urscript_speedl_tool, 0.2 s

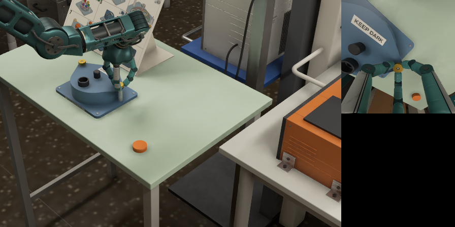R -148 1023 1476, 0 100 0, 82 0 -57, 20, tips 0 -19 153, 16 9 153, -16 9 153. Base. Camera 1979, 1 61 79, 100 -1 0

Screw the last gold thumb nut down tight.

speedl(in_tool([0.000, 0.000, 0.000, 0.00, 0.01, -0.01]), a=5)
rq_move(250)
set_thumb([0.000, 0.057, -0.036])
set_index([-0.070, -0.042, -0.054])
set_middle([0.070, -0.043, -0.058])
set_base([0.000, 0.000, 0.00])
